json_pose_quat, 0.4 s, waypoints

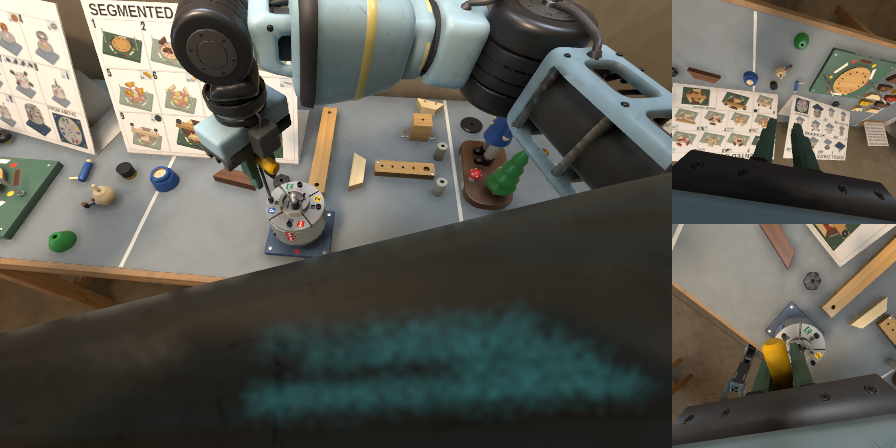R 425 17 182, 0 0 -100, 58 -81 0, 18. L 467 380 315, 58 -1 -82, 30 94 19, 21. Base. Head -15 60. Camera 108 -17 543, 48 -13 -87, -26 -97 0
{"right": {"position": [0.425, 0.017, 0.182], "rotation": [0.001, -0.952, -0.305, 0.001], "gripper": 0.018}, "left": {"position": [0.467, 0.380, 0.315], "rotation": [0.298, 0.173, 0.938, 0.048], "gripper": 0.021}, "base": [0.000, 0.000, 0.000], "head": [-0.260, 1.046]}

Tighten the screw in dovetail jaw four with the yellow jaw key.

{"right": {"position": [0.425, 0.016, 0.176], "rotation": [0.001, -0.952, -0.305, 0.000], "gripper": 0.000}}
